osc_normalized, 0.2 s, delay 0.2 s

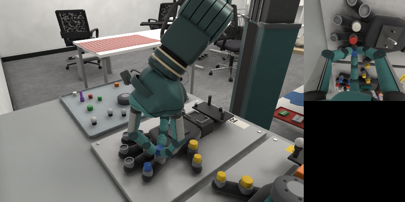R 240 537 66, 0 -1 -100, -94 -33 0, 12, tips 0 -14 151, 12 7 152, -12 7 151. Base. Camera 211 845 332, 12 -88 -47, -99 -12 -3

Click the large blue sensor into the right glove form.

[-0.001, -0.004, -0.023, 0.000, 0.000, 0.000, 1.00, 0.000, 0.000, 0.000, 0.000, 0.000, 0.000, 0.000, 0.000, 0.000, 0.000, 0.000, 0.000]
